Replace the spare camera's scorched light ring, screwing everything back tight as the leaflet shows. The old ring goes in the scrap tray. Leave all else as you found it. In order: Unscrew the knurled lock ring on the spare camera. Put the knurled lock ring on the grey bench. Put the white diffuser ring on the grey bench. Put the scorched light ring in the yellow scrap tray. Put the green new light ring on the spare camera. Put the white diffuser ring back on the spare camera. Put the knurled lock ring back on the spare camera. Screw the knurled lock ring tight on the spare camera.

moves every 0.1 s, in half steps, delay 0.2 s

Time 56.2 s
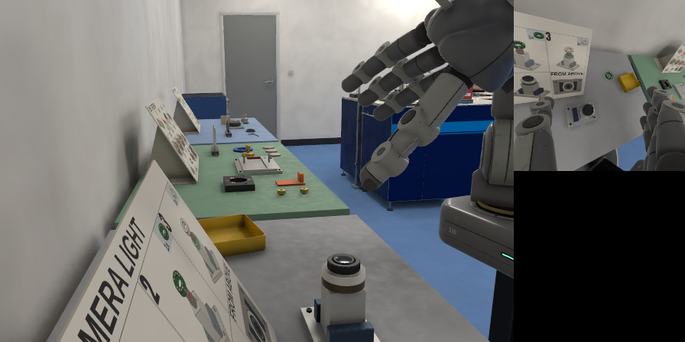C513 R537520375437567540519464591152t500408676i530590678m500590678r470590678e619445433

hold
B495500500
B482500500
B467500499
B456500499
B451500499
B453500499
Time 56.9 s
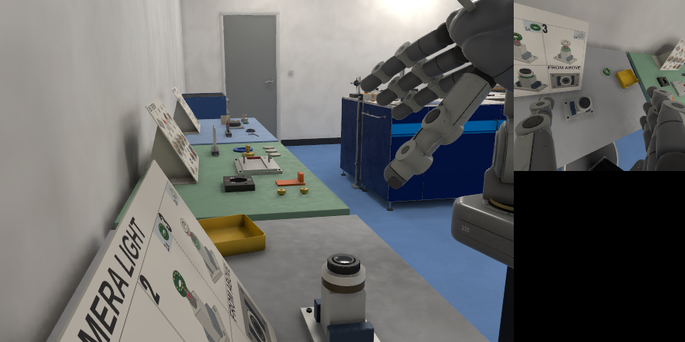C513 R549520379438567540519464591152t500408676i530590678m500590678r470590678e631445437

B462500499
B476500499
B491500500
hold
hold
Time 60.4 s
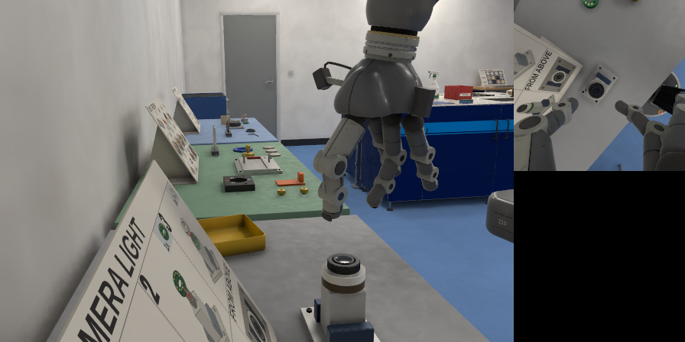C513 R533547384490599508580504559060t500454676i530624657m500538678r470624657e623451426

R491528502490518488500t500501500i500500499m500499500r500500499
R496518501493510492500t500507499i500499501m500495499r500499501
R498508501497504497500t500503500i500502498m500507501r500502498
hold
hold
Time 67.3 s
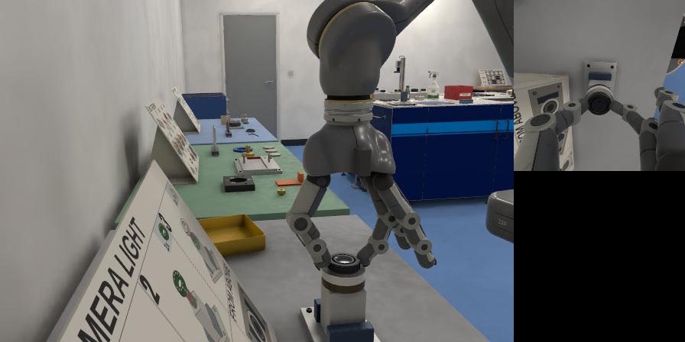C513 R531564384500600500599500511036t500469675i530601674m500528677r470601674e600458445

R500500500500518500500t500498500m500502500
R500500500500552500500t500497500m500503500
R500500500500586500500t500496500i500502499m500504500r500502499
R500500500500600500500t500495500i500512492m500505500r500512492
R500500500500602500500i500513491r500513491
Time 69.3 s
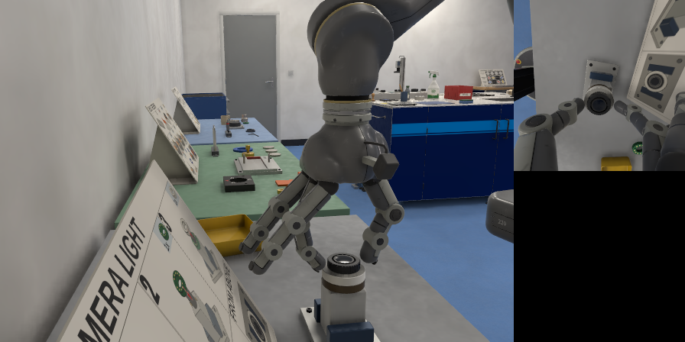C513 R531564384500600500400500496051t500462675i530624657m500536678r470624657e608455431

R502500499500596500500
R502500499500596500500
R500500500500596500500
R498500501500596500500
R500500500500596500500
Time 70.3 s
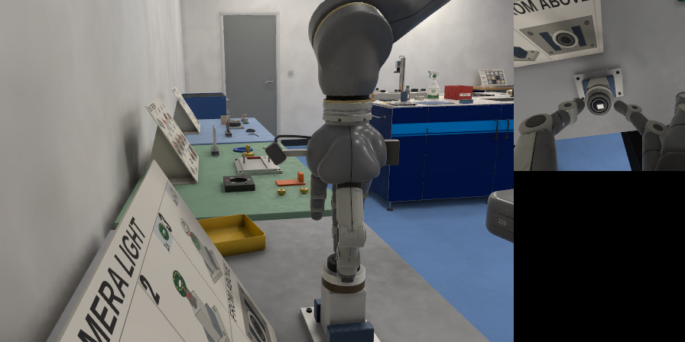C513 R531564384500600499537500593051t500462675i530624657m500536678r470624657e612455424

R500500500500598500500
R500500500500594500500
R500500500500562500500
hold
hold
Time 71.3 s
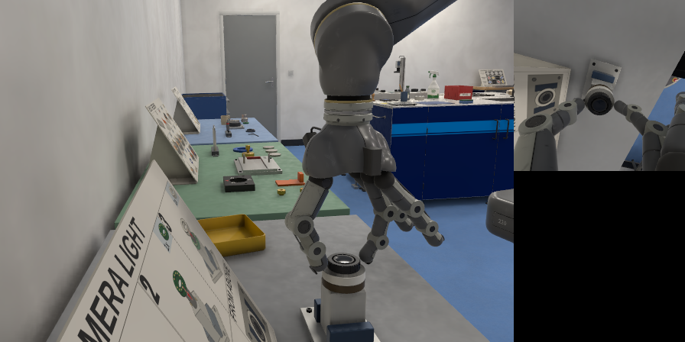C513 R531564384500600500594500533047t500464675i530624657m500534678r470624657e614455420

R500500500500494500500t500504500m500495500
R500500500500488500500t500504500m500500501
R500500500500472500500t500500501m500498499
R500500500500452500500t500506498i500497503m500487496r500497503
R500500500500426500500t500513496i500493506m500476492r500494505
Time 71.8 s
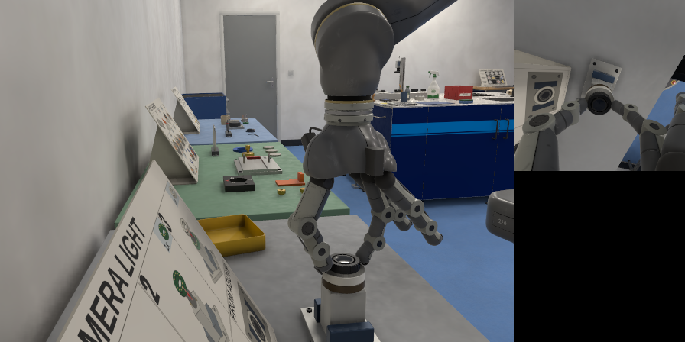C513 R531564384500600500590500544040t500467676i530624657m500531679r470624657e614455420

R498498501500408500500t500519494i500493506m500471489r500493506
R498498501500400500500i500492506r500492506
R498498501500398500500t500519494i500492506m500471489r500492506
R498498501500400500500t500518494i500492506r500492506
R499498498500400500500i500492505r500492505e490500519
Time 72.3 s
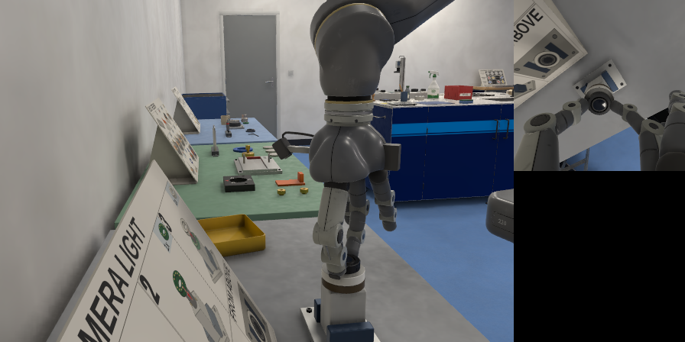C513 R531564384500600500533500594036t500469675i530616664m500529678r470616664e612455424

R499498498500400500500i500492505r500492505
R499498498500398500500i500493504r500492505
R499498498500400500500i500493504r500492505
R499498498500400500500i500494503r500492504
R499498498500398500500
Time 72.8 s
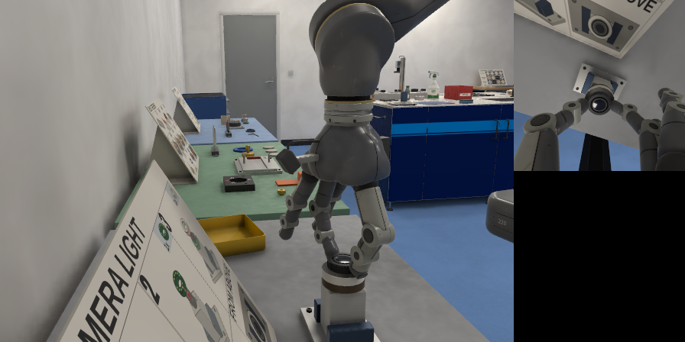C513 R531564384500600500440500580036t500469675i530604672m500529678r470604672e610455428

R499498498500400500500i500496502
R500498497500400500500i500496502r500497501
R500498497500398500500
R500498497500400500500
R500498497500400500500
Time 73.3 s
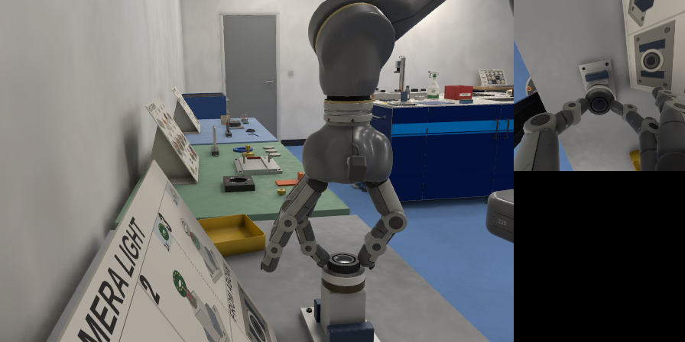C513 R531564385500600500400500493036t500469675i530597676m500528678r470596676e608455431

R502498499500398500500
R502498499499400498500
R502498499499400498500
R502498499500398500500
R502498499500400500500
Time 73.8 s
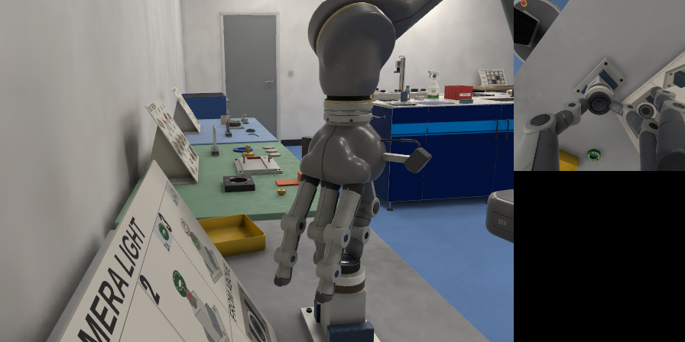C513 R530564384500600500450500413036t500469675i530596676m500528678r470595676e606456435

R502498499500400500500
R503498500500400500500e489504520
R503498500500400500500
R501498502500400500500
R501498502500400500500
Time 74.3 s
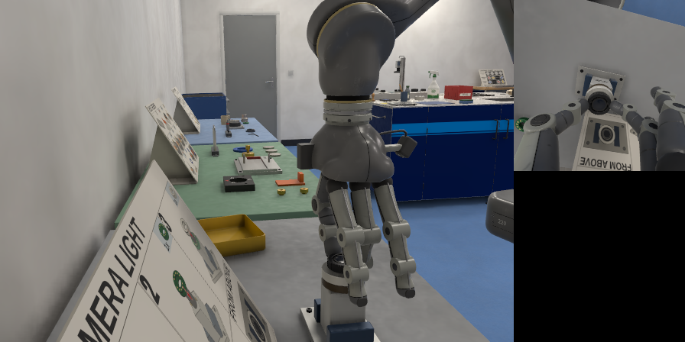C513 R530564384500600500545500411036t500469675i530596676m500528678r470595676e603457440

R501498502500400500500
R501498502500398500500
R501498502500400500500
R501498502500428500500
R500498500500470500500
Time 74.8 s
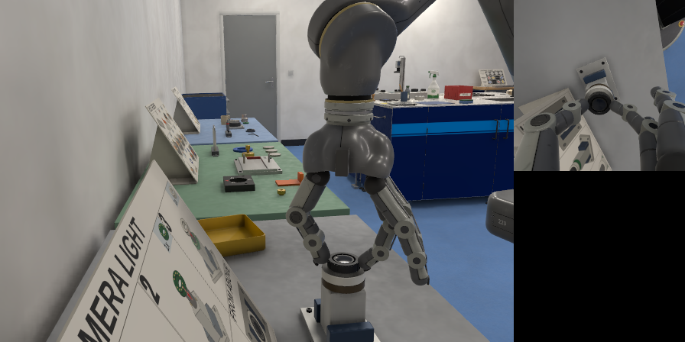C513 R531564384500600500599500489036t500469675i530596676m500528678r470595676e600458444

R500498500500494500500
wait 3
R500498503
R500496503
hold
hold
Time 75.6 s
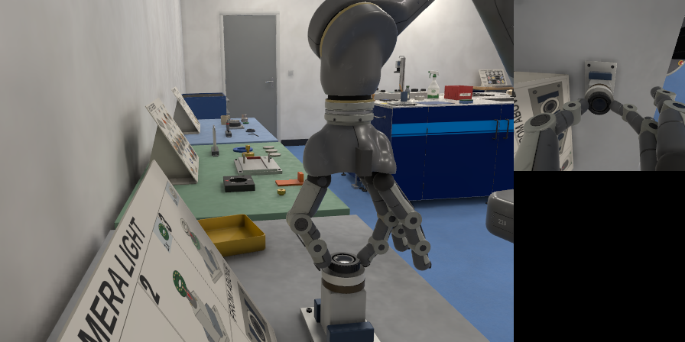C513 R531564384500600500599500512036t500469675i530596676m500528678r470595676e600458445

Rt500513496i500499500m500479493
R500496503500502500500t500504499i500499500m500494499
R500496503500508500500t500499500i500501500m500501500
R500498503500518500500t500498500i500501500m500502500
R500498500500552500500t500497500m500503500
R500500500500586500500t500495500i500502499m500504500r500502499
R502500499500600500500t500494500i500515492m500505499r500515492
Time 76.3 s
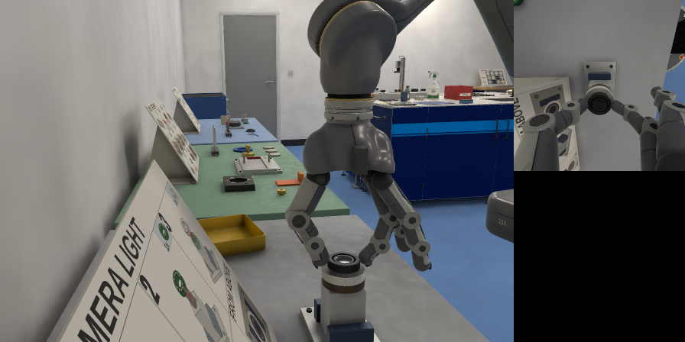C513 R531563384500600500600500491042t500467675i530596676m500532678r470595676e601458444

R500500500499602498500t500496500i500517490r500517491
R500500500500600500500i500514491m500502500r500516490
R500500500500598500500i500510492r500515490
R500498500500598500500i500511491r500512491
R500498503500596500500i500510492r500508493
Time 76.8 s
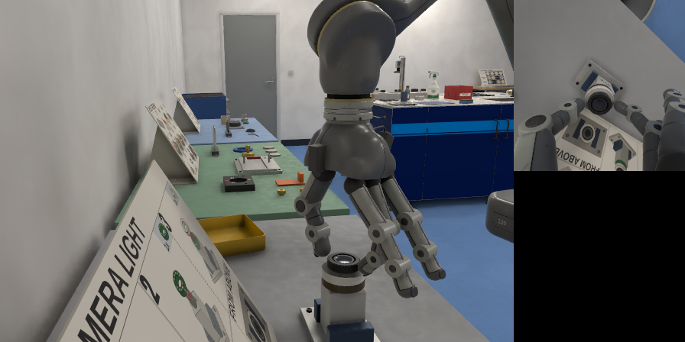C513 R531564384500600500548500412051t500462675i530615665m500537678r470616664e604456439

R500500500500596500500r500503497
R502500499500596500500r500503497
R502500499500596500500r500503497
R500500500500598500500
R500500500500596500500r500503497
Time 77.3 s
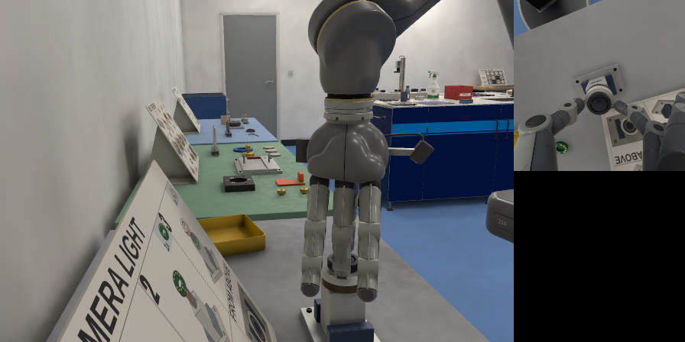C513 R531563384500600500456500410051t500462675i530625657m500537678r470619662e606456435

R500500500498596501500r500506494
R500498500498596501500
R501498502500596500500
R500500500500598500500
R500500500500596500500
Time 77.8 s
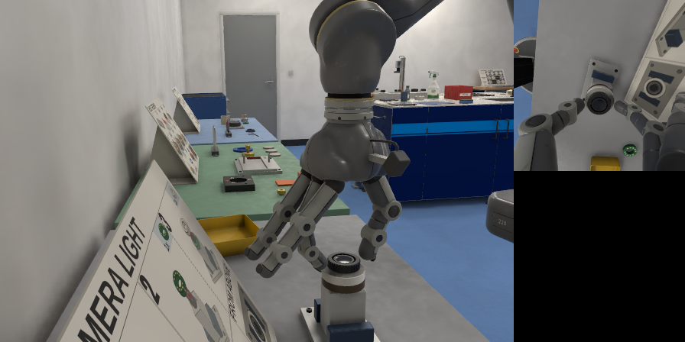C513 R531563384500600500401500484051t500462675i530625657m500537678r470619662e609455431

R500500500500596500500
R500500500500596500500e503500495
R500500500500596500500
R500500500498598501500
R500500500498598501500
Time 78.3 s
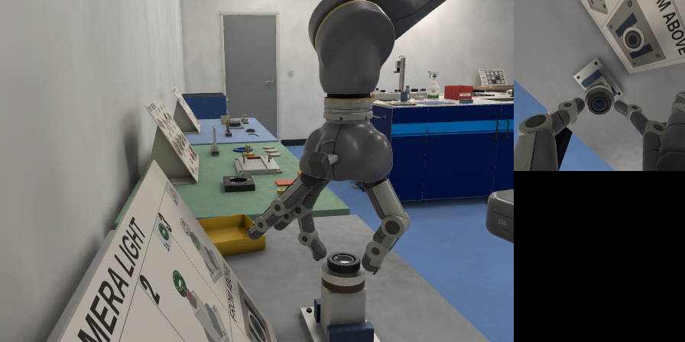C513 R531563384500600500429500571051t500462675i530625657m500537678r470619662e610455428

R500500500500596500500
R500500500500596500500
R500500500500596500500
R501500502500596500500
R500500500500596500500
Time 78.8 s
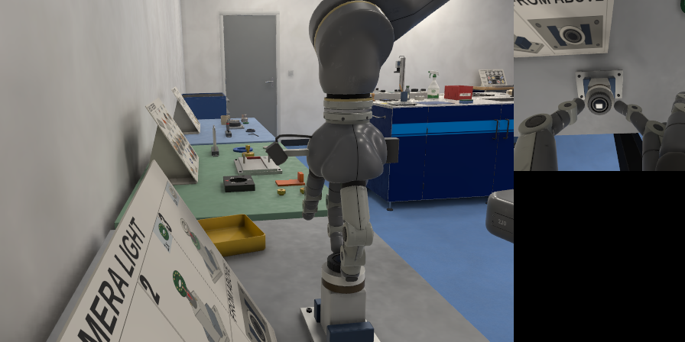C513 R531563384500600500517500599051t500462675i530625657m500537678r470619662e612455425

R500500500500598500500r500503497
R500500500500598500500
R500500500500594500500r500503497
R500500500500566500500r500503497
R500500500500526500500
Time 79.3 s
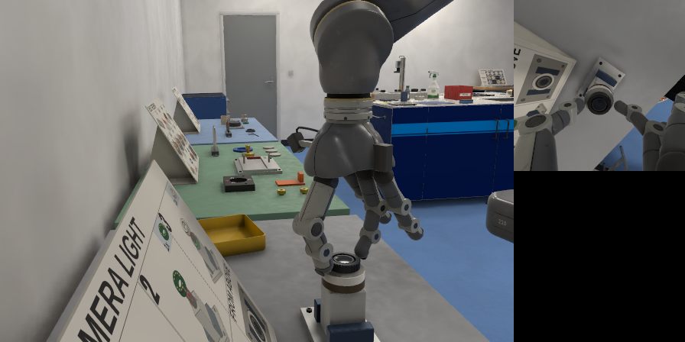C513 R531563384500600499590500543051t500462675i530625657m500537678r470617664e614455421

Rr500505496
Rr500506495
Rr500506495
Rr500505496
Rr500505496
